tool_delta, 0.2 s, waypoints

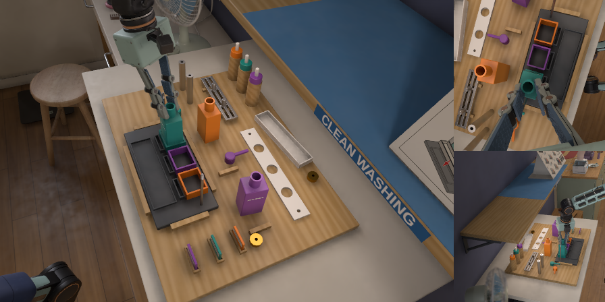R -92 522 540, 23 96 -15, -57 1 -82, 23. Base. Camera 671, 6 78 62, 100 -8 0

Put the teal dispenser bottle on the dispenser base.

R495502520499497500492 B500500500
